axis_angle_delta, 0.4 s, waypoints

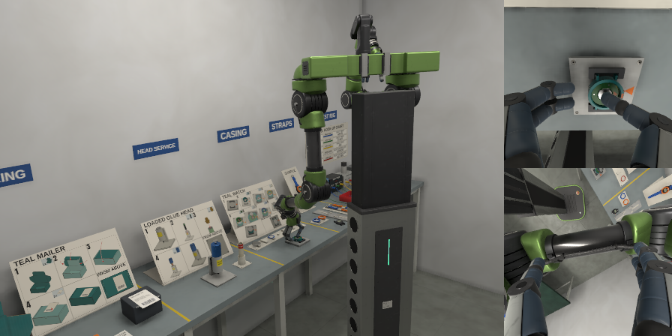R 277 -197 1652, 0 0 -100, 100 0 0, 126, tips 0 -75 146, 12 74 147, -12 74 147. L 385 202 825, 1 -1 -100, 45 -89 1, 34, tips 0 26 130, 12 -25 130, -12 -25 130. Base. Camera -1396 833 1673, 95 -22 -23, -24 -97 -6

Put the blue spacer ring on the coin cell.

right position: 0.0 0.0 0.0
left position: 0.0 0.0 0.9; rotation: 0.85 0.53 0.00 0.5; gripper: 3.5; thumb: 0.0 0.1 -0.1; index: 0.0 0.0 0.0; middle: 0.0 0.0 0.0
base: 0.0 0.0 0.0
